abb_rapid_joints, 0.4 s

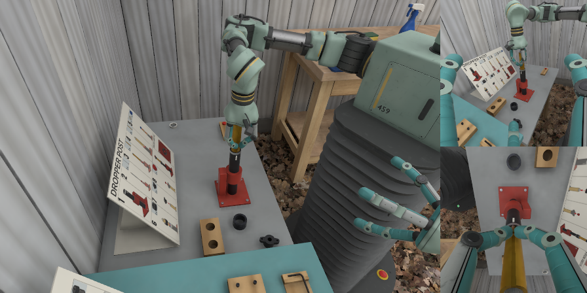R joints 98 49 -92 111 -121 113 -100, 463 -246 255, 0 -1 -100, 57 -82 1, 39, tips 0 -10 146, 8 5 146, -55 32 147. L joints 31 32 2 117 -97 92 -127, 437 131 385, 13 -99 -7, -91 -15 39, 142, tips 0 82 147, 71 -41 147, -71 -41 147. Torso joints 341. Base. Camera 885 240 799, -45 -61 -66, -82 57 3
T_ROB_R: MoveAbsJ [98.0,49.2,-92.0,110.6,-121.1,112.7,-100.2], vmax, fine, tool0;
T_ROB_R: g_MoveTo 39.4;
T_ROB_R: Set_thumb [0.0,-10.1,145.7];
T_ROB_R: Set_index [8.1,4.6,146.1];
T_ROB_R: Set_middle [-55.0,32.0,146.7];
T_ROB_L: MoveAbsJ [30.7,31.5,2.1,117.2,-96.6,92.0,-127.0], vmax, fine, tool0;
T_ROB_L: g_MoveTo 142.1;
T_ROB_L: Set_thumb [0.0,82.0,146.6];
T_ROB_L: Set_index [71.1,-41.0,146.5];
T_ROB_L: Set_middle [-71.1,-41.0,146.5];
Set_torso [341.2];
Set_base [0.0,0.0,0.0];

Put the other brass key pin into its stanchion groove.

T_ROB_R: MoveAbsJ [97.0,50.9,-92.1,110.9,-121.2,111.5,-100.9], vmax, fine, tool0;
T_ROB_R: g_MoveTo 35.7;
T_ROB_R: Set_thumb [0.0,-7.8,145.4];
T_ROB_R: Set_index [5.8,2.0,144.6];
T_ROB_R: Set_middle [-54.2,31.5,147.3];
